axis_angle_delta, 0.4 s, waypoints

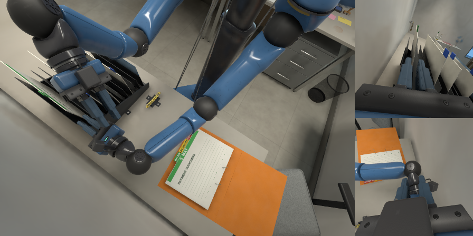R 666 75 399, 12 76 -64, 96 8 27, 22. L 720 -41 250, 17 -98 -5, -97 -17 17, 13. Base. Camera 681 260 760, -34 -19 -92, -69 71 11

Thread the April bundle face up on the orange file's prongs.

right position: 0.0 0.0 0.0; rotation: 0.81 0.38 -0.44 0.1
left position: 1.3 -7.4 -0.4; rotation: -0.51 0.86 -0.03 0.5
base: 0.0 0.0 0.0
